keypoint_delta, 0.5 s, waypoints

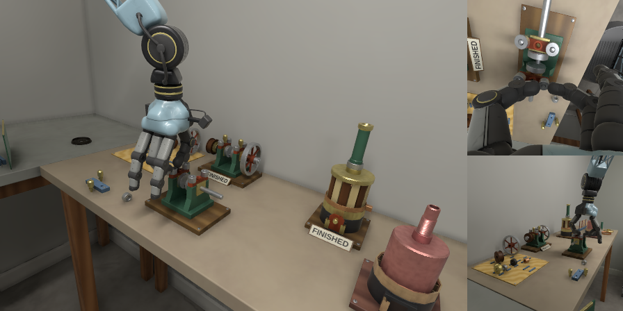R -126 277 592, 3 100 7, -43 8 -90, 12, tips 0 -21 158, 30 95 176, 0 14 160, -30 95 176. Base. Camera 1253, 3 36 93, 100 -9 0

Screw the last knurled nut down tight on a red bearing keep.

R493500504514501478509499513t500504498i500500500m500493496r500500500 B500500500
